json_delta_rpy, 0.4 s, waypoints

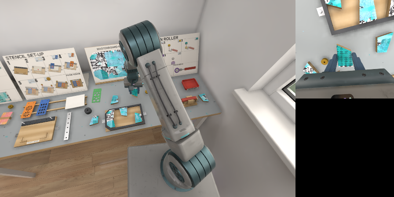R 548 177 872, 1 1 -100, 4 100 1, 42. Base. Camera -4 143 1564, 58 -6 -82, -10 -99 0

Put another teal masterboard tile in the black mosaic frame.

{"arm": {"position": {"x": -96.9, "y": -8.0, "z": -8.9}, "rotation": {"roll": -0.4, "pitch": 0.2, "yaw": 11.4}, "grip": 0.37}}
